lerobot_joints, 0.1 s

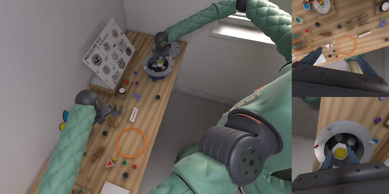R joints 82 34 -105 100 -101 72 -84, 747 -81 135, 0 0 -100, 45 89 0, 40. L joints 131 89 -138 132 85 -84 43, 514 475 317, 0 0 -100, 0 -100 0, 110. Torso joints 833. Base. Camera 125 475 1073, 42 -28 -86, -61 -79 -4
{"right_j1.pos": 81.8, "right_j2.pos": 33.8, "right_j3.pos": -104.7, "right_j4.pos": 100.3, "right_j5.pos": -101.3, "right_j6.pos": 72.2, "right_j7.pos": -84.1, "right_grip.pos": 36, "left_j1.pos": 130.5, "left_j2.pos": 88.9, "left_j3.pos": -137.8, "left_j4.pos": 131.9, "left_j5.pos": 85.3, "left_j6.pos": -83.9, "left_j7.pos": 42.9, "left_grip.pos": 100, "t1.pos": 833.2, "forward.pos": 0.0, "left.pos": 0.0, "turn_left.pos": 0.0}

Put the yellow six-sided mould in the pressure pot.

{"right_j1.pos": 81.6, "right_j2.pos": 33.8, "right_j3.pos": -104.8, "right_j4.pos": 100.4, "right_j5.pos": -101.6, "right_j6.pos": 72.0, "right_j7.pos": -83.9, "right_grip.pos": 31, "left_j1.pos": 130.5, "left_j2.pos": 88.9, "left_j3.pos": -137.8, "left_j4.pos": 131.9, "left_j5.pos": 85.3, "left_j6.pos": -83.9, "left_j7.pos": 43.0, "left_grip.pos": 100, "t1.pos": 833.1, "forward.pos": 0.0, "left.pos": 0.0, "turn_left.pos": 0.0}
